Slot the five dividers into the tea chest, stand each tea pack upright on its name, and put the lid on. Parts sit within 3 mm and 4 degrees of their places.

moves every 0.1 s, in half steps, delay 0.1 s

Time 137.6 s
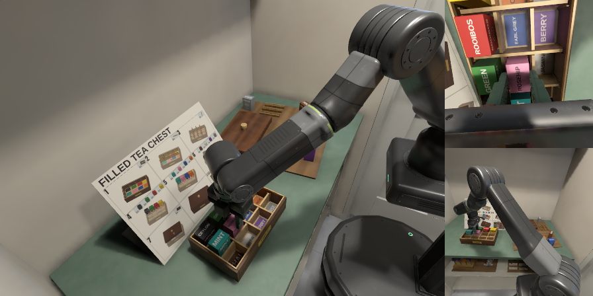C540 R496649350500600500580500440032e572538360

hold
R502494501
R502480501
R506462507
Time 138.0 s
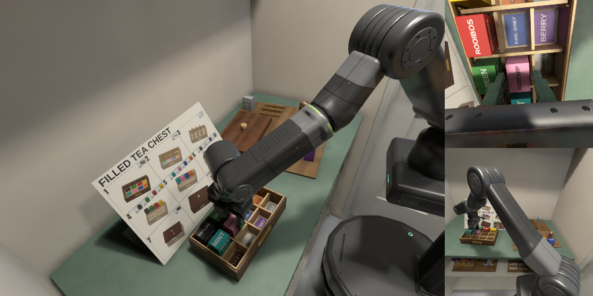C540 R496647350500600500580500440042e573537360

R529450532
R552446562500498500500
R569456583500496500500
R578470593500496500500
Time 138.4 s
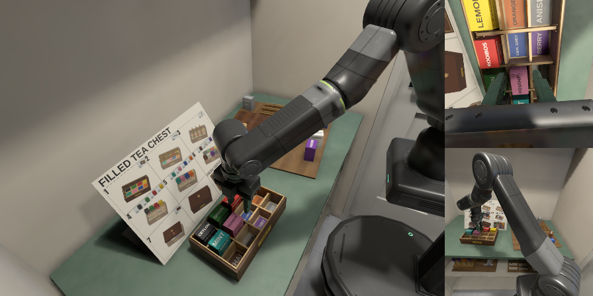C540 R505637361499600500581501442042e581525367

R582480596500496500500
R581484598501496498500
R581490598501496498500
R581492598500496500500
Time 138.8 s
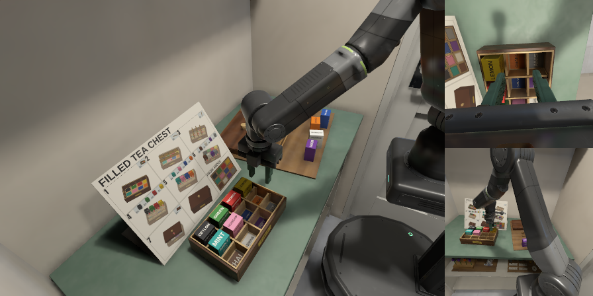C540 R522634382500600500583500444042e592515378

R581492598500496500500
R583494599501494498500
R583496599
R581498598502496501500
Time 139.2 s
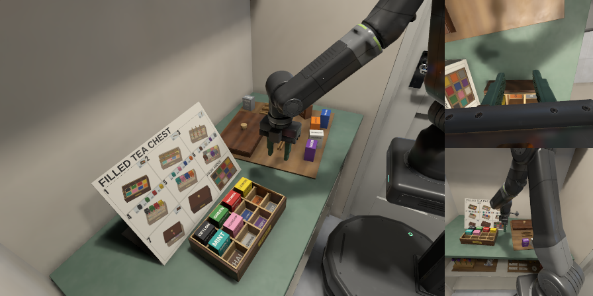C540 R539633403500600499585500447042e602508388

R581498598502496501500
R582500596501496498500
R582502596501496498500
R581504598502494501500
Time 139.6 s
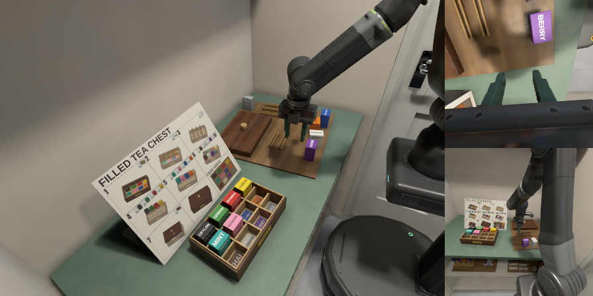C540 R556634424500600499586500450042e610504398

R581504598
R581506598503496499500
R580508600501496498500
R578508599501496498500
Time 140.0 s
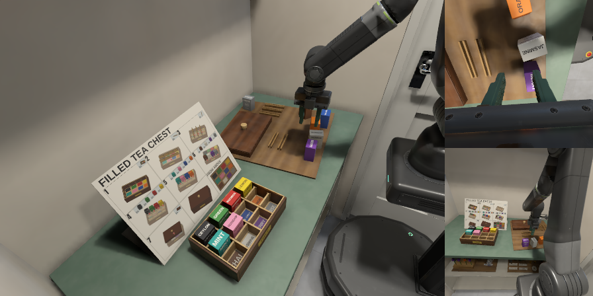C540 R574635445499600499588500453042e616503407

R579510598503496499500
R579514598503494499500
R579520598
R573522591501496498500
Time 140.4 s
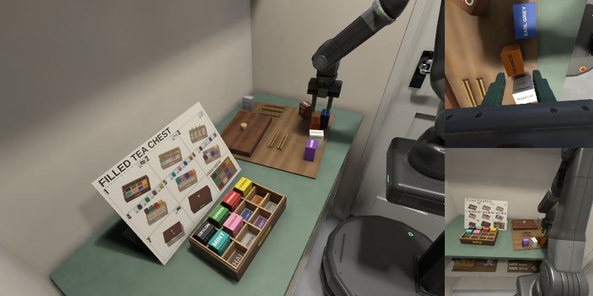C540 R590638465499600500590500456042e619504419

R554524567
R533522542
R515514518
R504504506502500501500
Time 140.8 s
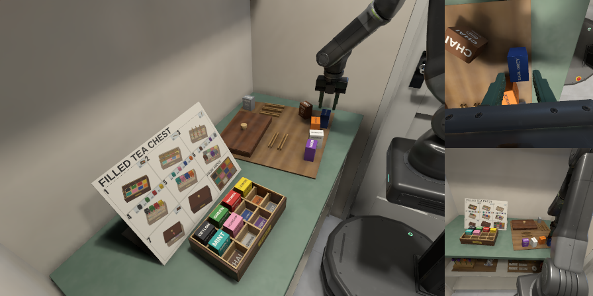C540 R599643476500600499590500457042e620507428

hold
hold
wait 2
R500500496
R498500495
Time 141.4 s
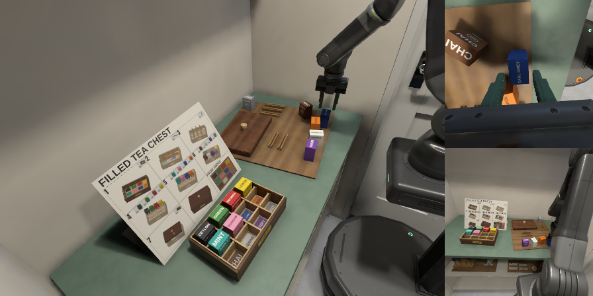C540 R599643476500600500590500457042e620507428

hold
hold
hold
R501512498500500500509
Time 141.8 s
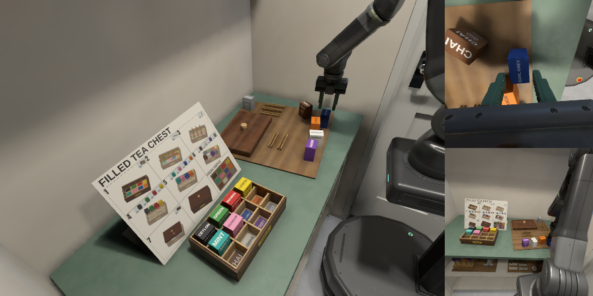C540 R598643475500600500590500457042e619507428

R501524498500502500500
R501530498
R501526498
R501516498
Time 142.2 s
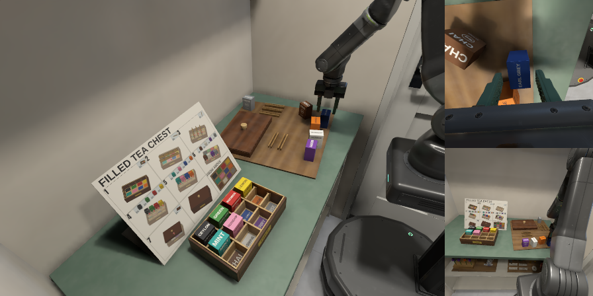C540 R598649475500600500590500456051e616510431

hold
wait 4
R503500499500500500460
R503500499500500500460
R501498498500500500460
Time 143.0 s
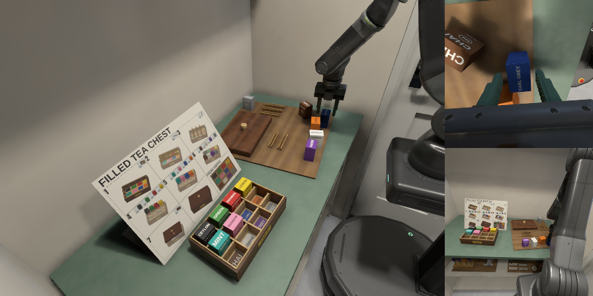C540 R598649475500600500590500456051e616511432

hold
R501498498500500500460
R501500498500500500490
R501490498500500500490
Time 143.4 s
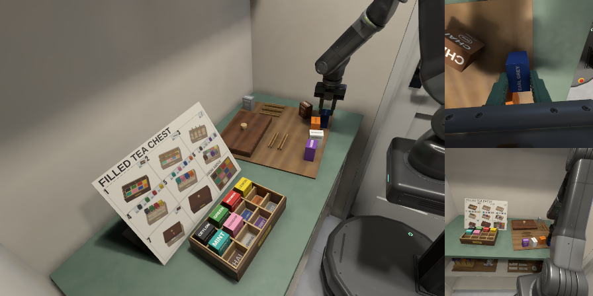C540 R598649475500600500590500456033e616511432

R501474498500500500490
R501448498
R501418498
R493404489
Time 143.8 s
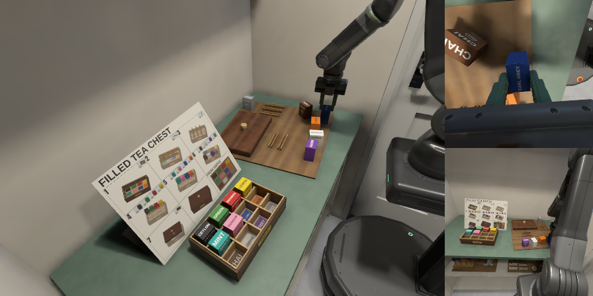C540 R598639475500600500590500456033e622506425

R479410471
R458430446500502500500
R437452421500504500500
R424470406500504500500
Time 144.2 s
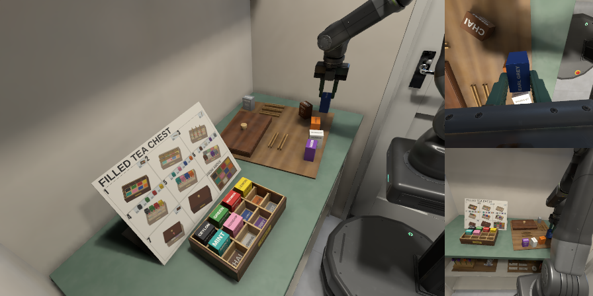C540 R590623465500600500589500455033e628500411

R420480400500504500500
R420488400497506501500
R420492400497506501500
R420494400
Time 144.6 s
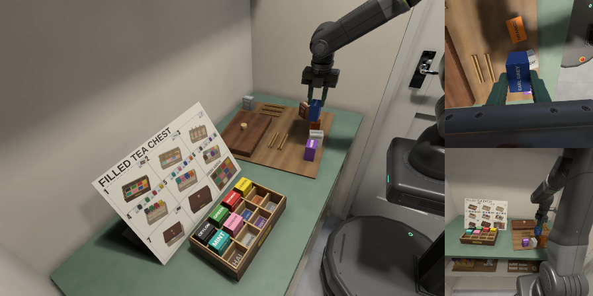C540 R573620444500600500587500451033e626499402

R420496400499504502500
R417498401499506502500
R418500399497506501500
R418502399497504501500
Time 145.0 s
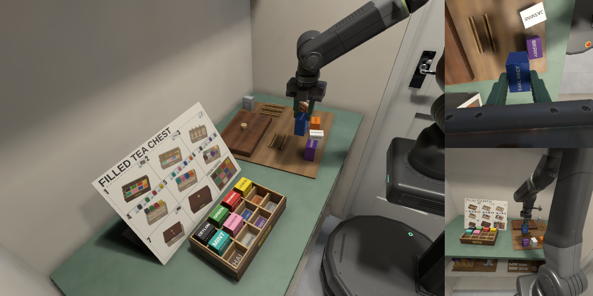C540 R555620423500600501586500448033e619500395

R419504402499504502500
R419506402499504502500
R420506400497506501500
R418508399497506501500
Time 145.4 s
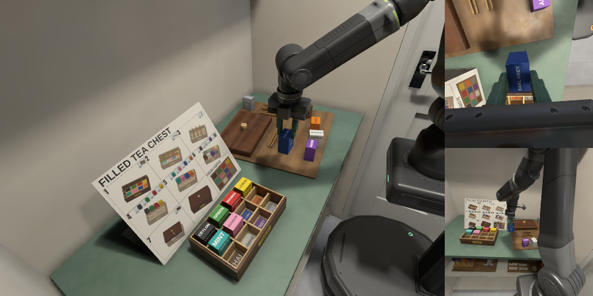C540 R538620402500600500584500445033e609504388

R417510401
R419512402500504500500
R419514402499506502500
R421518402499506502500
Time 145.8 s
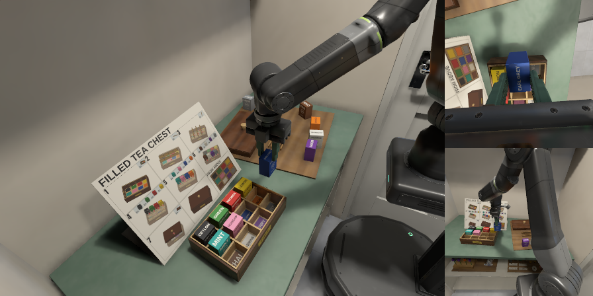C540 R520623380500600501582500442033e597512378

R424522406497504501500
R436526421497504501500
R457526448
R477520475
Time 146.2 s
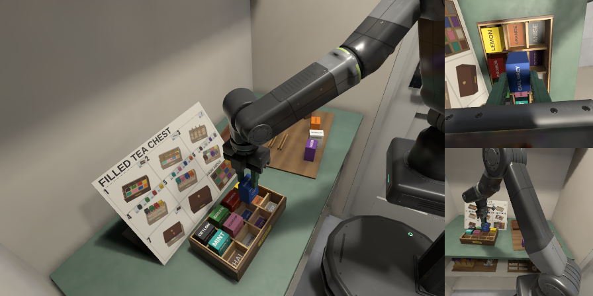C540 R506628364500600500580500440033e586521370

R493508491
hold
R504498501
hold
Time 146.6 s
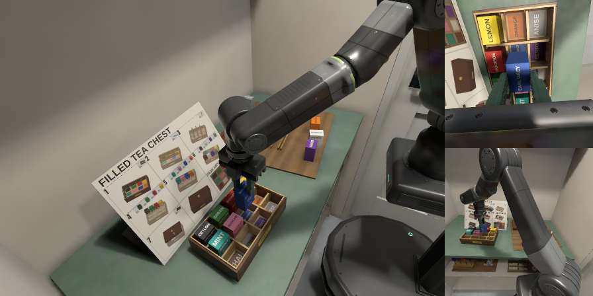C540 R505629362500600500580500440033e585522369

hold
hold
R503498503
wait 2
R504496501
hold
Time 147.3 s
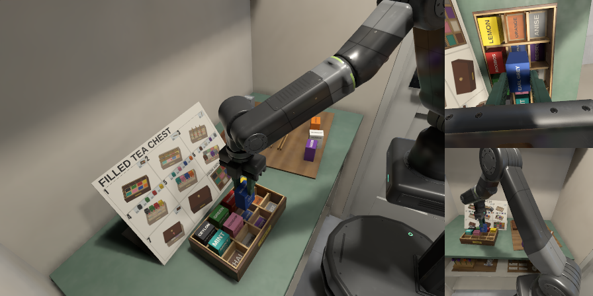C540 R505630363500600500580500440033e585522369

R504500501
R502516501
R500532500
R502548501
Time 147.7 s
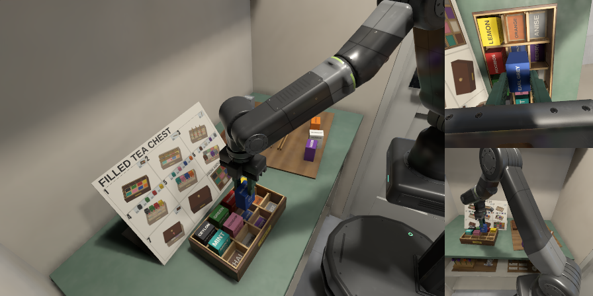C540 R506632363500600500580500440033e583523369

R502558501
R502558501
R504552501
R504536501
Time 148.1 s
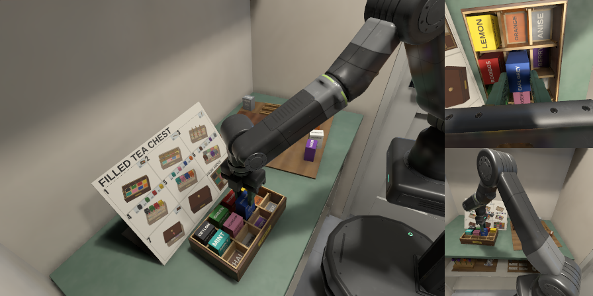C540 R505644363500600500580500440033e578529367

R504522501
R502508501
R503502499
hold
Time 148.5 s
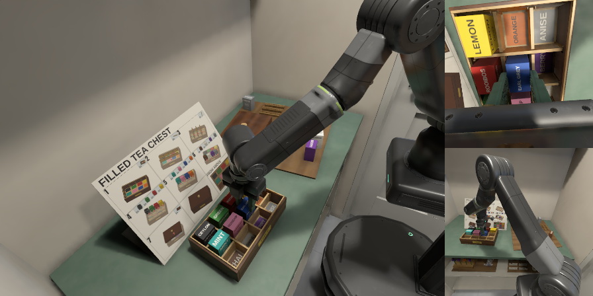C540 R505649363500600500580500440033e577530367

R502498501
R502498501500500500510
R502498501500500500508
hold
hold
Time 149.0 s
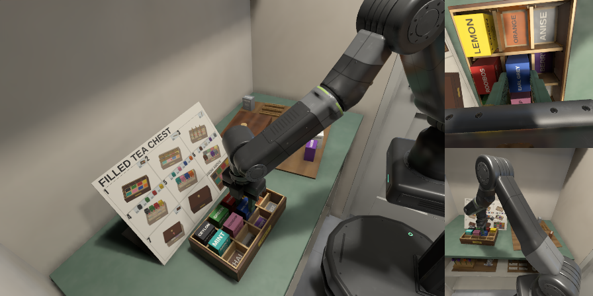C540 R505649363500600500580500440042e577530367

R504494501
R504478501
R508460507
R529446536500498500500
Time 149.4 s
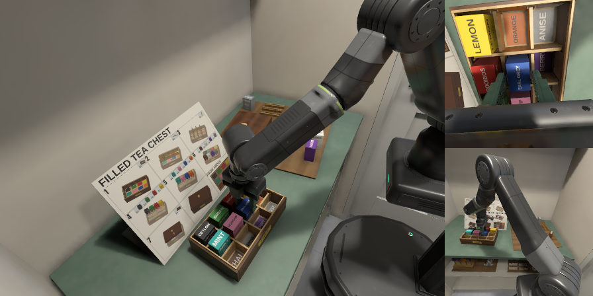C540 R506646363500600500580500440041e579528368

R553444569500494500500
R571454590500492500500
R579470598500490500500
R583482603500490500500
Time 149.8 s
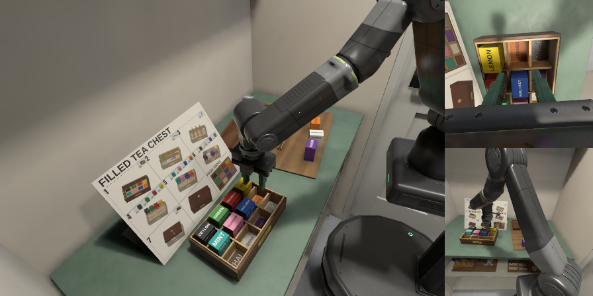C540 R517636378500600500583500444041e590516377

R583486603502490501500
R583490603503490499500
R583494603501490498500
R583498605501490498500
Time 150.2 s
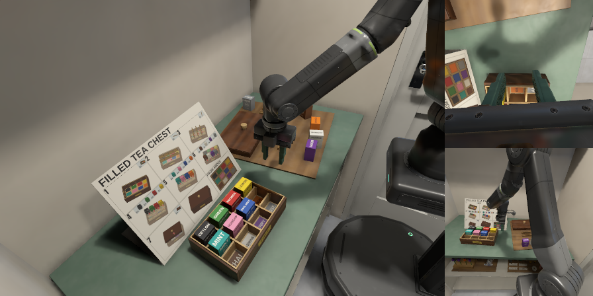C540 R535634400500600500587500450041e600509388

R583498605500490500500
R583500603502490501500
R583504603503490499500
R583506603503488499500
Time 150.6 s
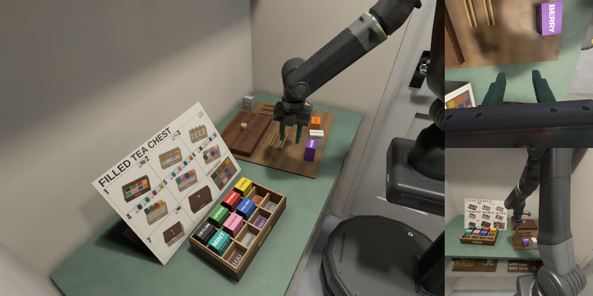C540 R552634422499600500590500457041e608505398

R583508605500488500500
R583512605501490498500
R581514605503490499500
R579520602503490499500
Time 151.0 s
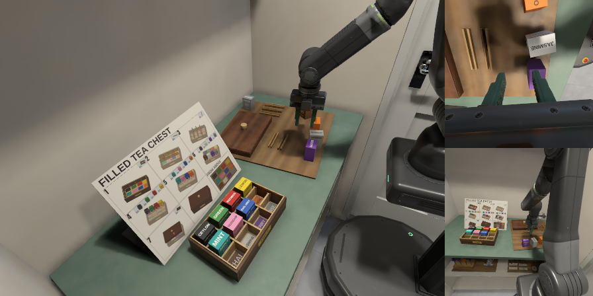C540 R570636444500600499593500464041e614504409

R576524594503492499500
R556528572501494498500
R535526545500496500500
R514518520
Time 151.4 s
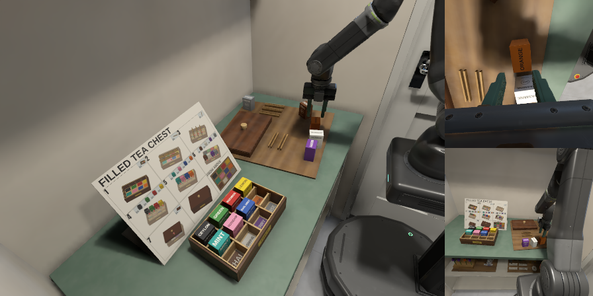C540 R583641462500600499595500470041e614507420

R505506504503498499500
hold
R501498498
hold
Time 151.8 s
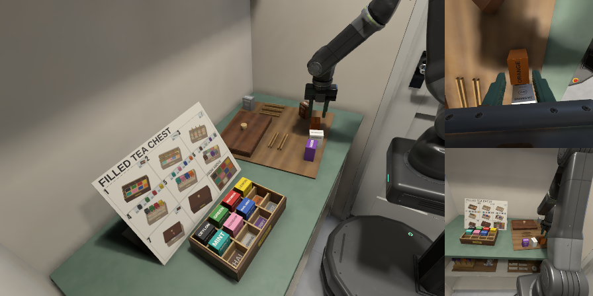C540 R584643463500600500596500471041e613507420

hold
hold
R499500497
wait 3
R503512499500500500510
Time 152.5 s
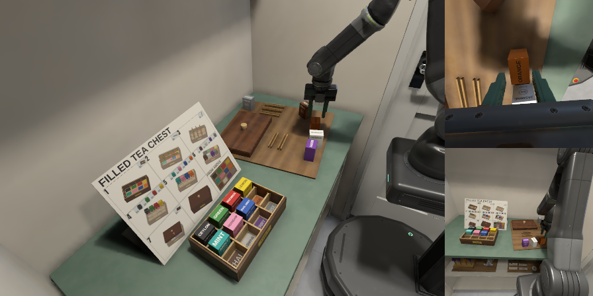C540 R584643463500600500596500471041e613507420

R503524499
R503530499
R503526499
R503516499
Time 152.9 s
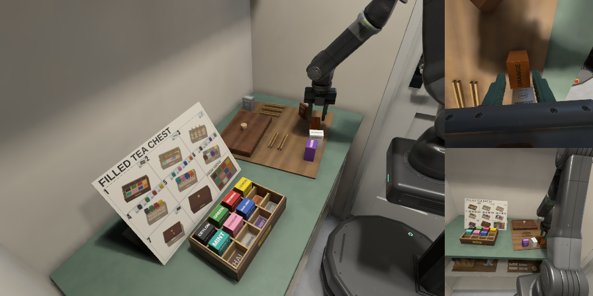C540 R584648463500600500596500471051e609510423

R501504498
hold
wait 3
R501498498500500500460
R501498498500500500460
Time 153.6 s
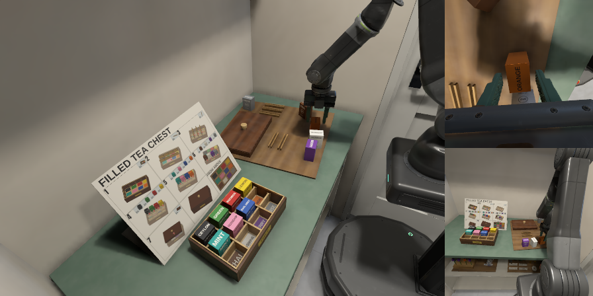C540 R584649463500600500596500471051e609510424

R501498498500500500460
R502500501500500500461
hold
hold
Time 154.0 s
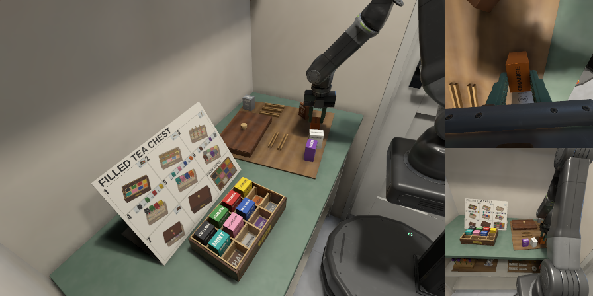C540 R584649463500600500596500471033e609510424

R501490498
R501472498
R501444498
R503412499
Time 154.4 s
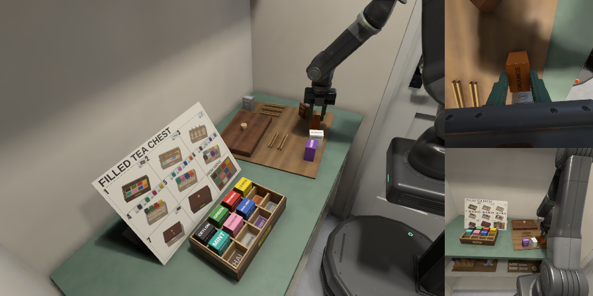C540 R584643463500600500596500471033e613507421

R493398485500502500500
R474406461500504500500
R450428434500506500500
R432454413500510500500
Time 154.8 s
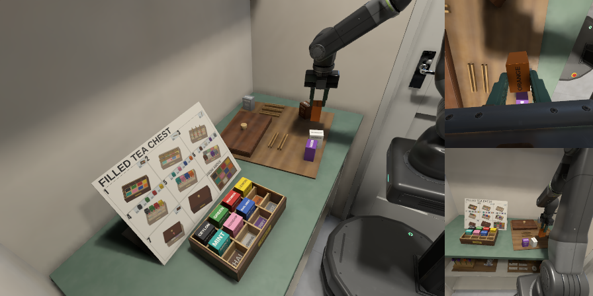C540 R579624456500600501595500468033e624500408

R422474401500512500500
R417484395497512501500
R418490393497512501500
R417496395497512501500
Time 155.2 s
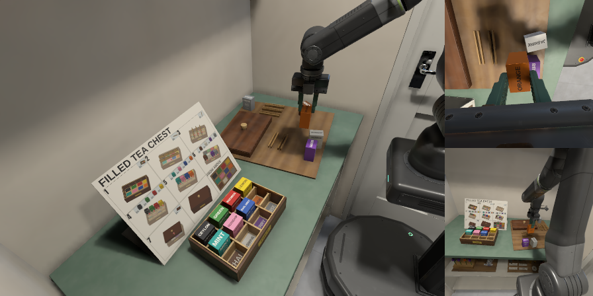C540 R562620434500600501592500460033e622500399

R417500395499512502500
R417502395499512502500
R418506393497512501500
R417508395497512501500
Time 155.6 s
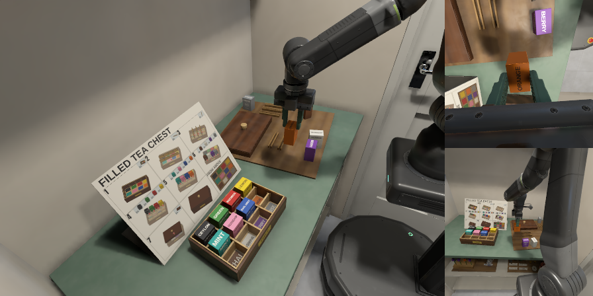C540 R544620411500600501588500452033e613503392

R417512395500512500500
R417516395500512500500
R419520395497512501500
R421526398497512501500
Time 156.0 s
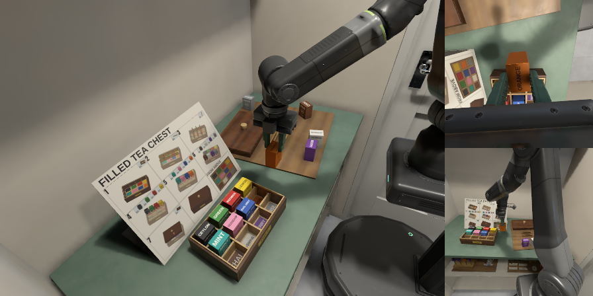C540 R526623389501600501583500444033e600509382

R435530416499510502500
R457532443499506502500
R479524471
R493512491
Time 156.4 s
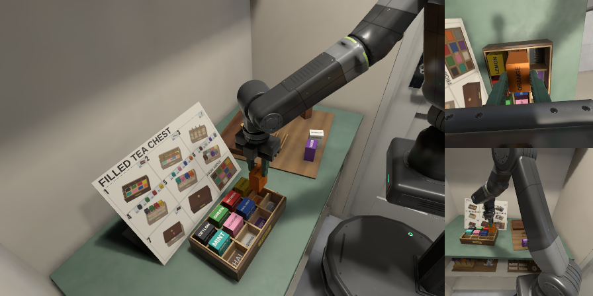C540 R516629376500600500580500440033e591516376

hold
hold
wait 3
R503498503
hold
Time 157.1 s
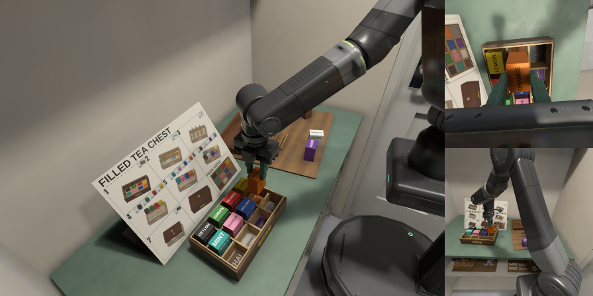C540 R515630376500600500580500440033e590516376

hold
hold
R504514501
R504532501
R502550501
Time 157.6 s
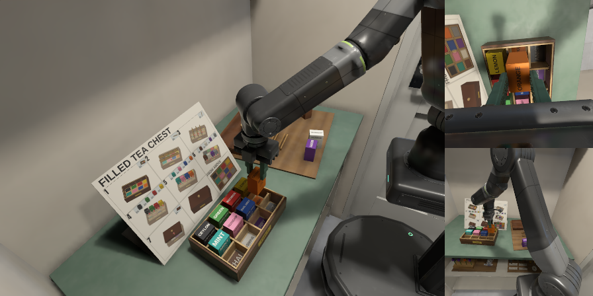C540 R515632376500600500580500440033e589517375

R502558501
R504558501
R504550501
R502536501
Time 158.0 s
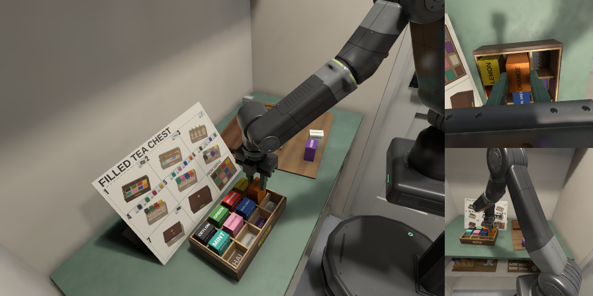C540 R515644376500600500580500440033e583523374

R502522501
R502510501
hold
hold
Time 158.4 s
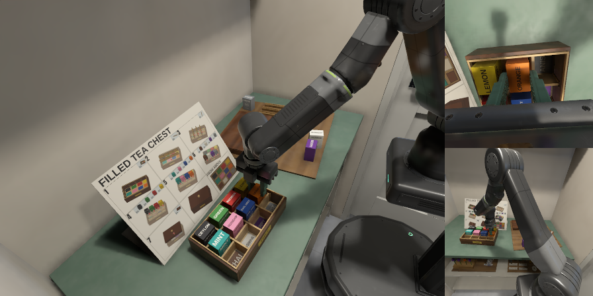C540 R515649376500600500580500440033e581524374

R504498501500500500510
R504498501500500500509
hold
R502498501
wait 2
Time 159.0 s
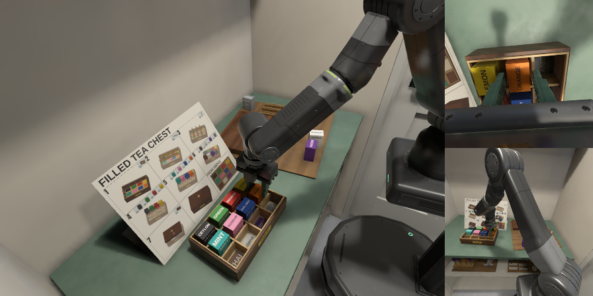C540 R515649376500600500580500440042e581524374

R502496501
R502480501
R506460507
R523448536500492500500
R542446571500482500500
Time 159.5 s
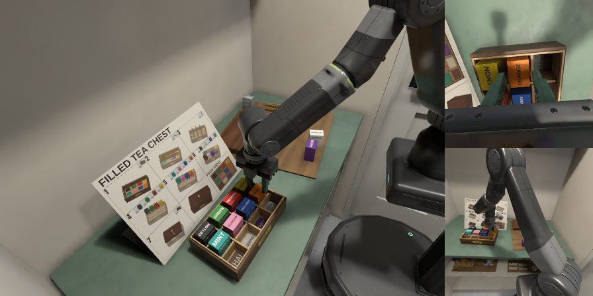C540 R517642379500600500582500442042e585520376

R556456597500476500500
R562470608500474500500
R563480611500474500500
R565486612500472500500
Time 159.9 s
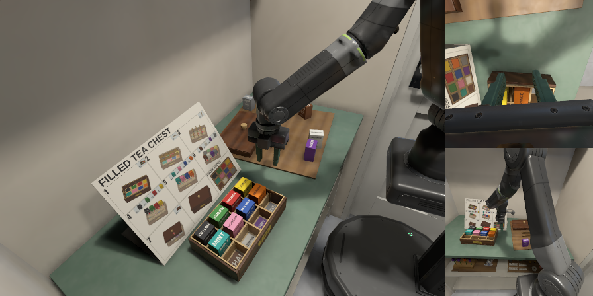C540 R529635401500600500591500458042e595512387

R567490612500472500500
R567492612502472501500
R565494612503472499500
R565498614503472499500
